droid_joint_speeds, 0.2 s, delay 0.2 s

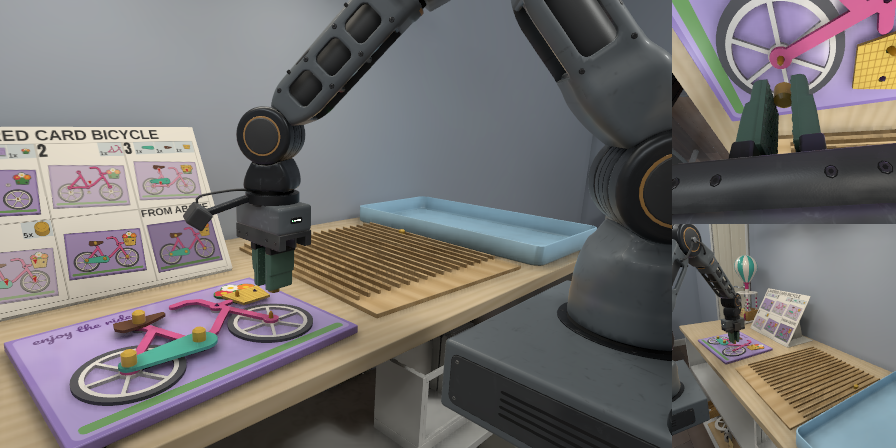R joints -35 28 108 0 43 -58, 418 254 80, 1 0 -100, 100 6 1, 14. Torso joints 465. Base. Camera -81 584 291, 73 -65 -23, -66 -75 2

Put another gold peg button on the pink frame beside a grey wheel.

[0.00, 0.00, 0.00, 0.00, 0.00, 0.00, 1.00, 0.000, 0.000, 0.000, 0.00]
